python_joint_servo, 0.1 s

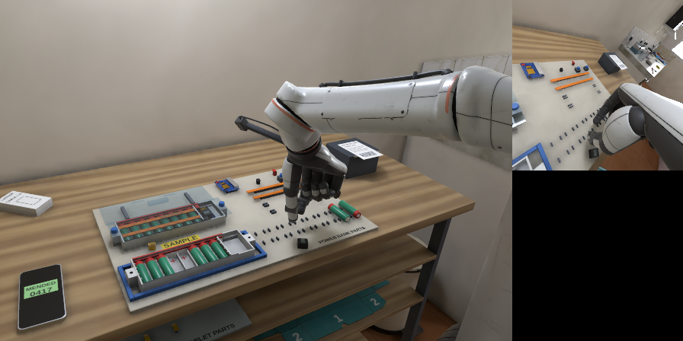R joints -25 -12 119 -56 76 65, 495 93 888, -1 7 -100, 68 -73 -6, 7, tips 21 46 176, 23 87 179, 8 62 105, -14 57 94, -30 56 85. Torso joints 294. Base. Camera -213 385 1360, 86 -23 -45, -24 -97 4
arm.servo_j([-0.443, -0.214, 2.083, -0.983, 1.322, 1.137])
arm.gripper.move(0.007)
arm.move_thumb(0.021, 0.046, 0.176)
arm.move_index(0.023, 0.087, 0.179)
arm.move_middle(0.008, 0.062, 0.105)
arm.move_ring(-0.014, 0.057, 0.094)
arm.move_little(-0.030, 0.056, 0.085)
torso.move(0.294)
base.move(0.000, 0.000, 0.000)

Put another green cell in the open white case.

arm.servo_j([-0.340, -0.158, 2.033, -1.028, 1.403, 1.177])
arm.move_thumb(0.021, 0.046, 0.177)
arm.move_index(0.023, 0.087, 0.178)
